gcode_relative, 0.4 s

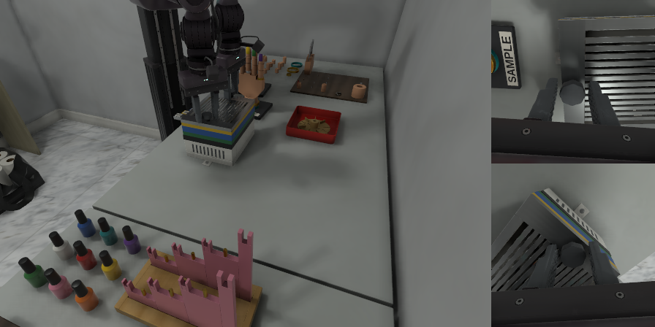R 496 -123 143, 0 0 -100, -12 -99 0, 36. L 405 11 144, 0 0 -100, 47 -88 0, 36. Base. Camera 1098 -413 495, -65 45 -61, 57 82 0

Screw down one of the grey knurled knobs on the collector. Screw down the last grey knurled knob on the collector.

T2 G91 G1 X-0.9 Y0.2 Z0.1
